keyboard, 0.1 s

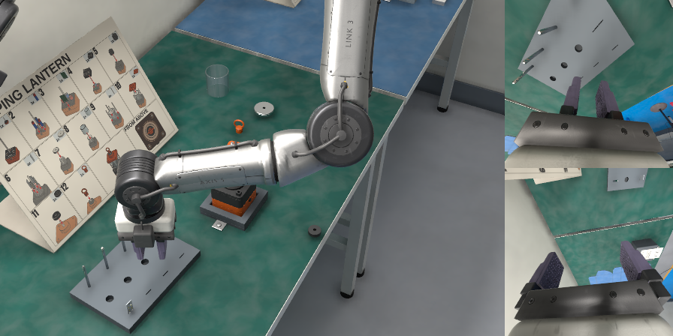R -445 687 725, 0 100 0, 88 0 -47, 94. L -188 944 762, 1 100 0, 100 -1 0, 28. Base. Camera 1046, -1 70 71, 100 1 0

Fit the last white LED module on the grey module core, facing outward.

L> a5 f5 s16 q11
